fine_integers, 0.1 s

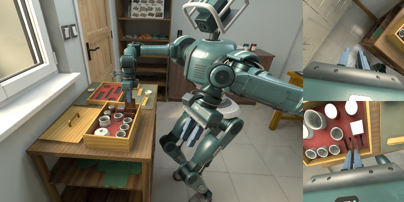R 446 -83 145, 0 0 -100, -48 -88 1, 6. L 387 378 232, 34 0 -94, -1 -100 -1, 26. Base. Camera 638 694 578, -33 -81 -49, -93 37 1
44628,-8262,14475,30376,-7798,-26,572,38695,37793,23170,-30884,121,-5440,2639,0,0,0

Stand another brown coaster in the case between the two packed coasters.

44891,-7419,12340,30423,-7815,16,0,38684,37766,23173,-30888,125,-5439,2639,-11,-7,2
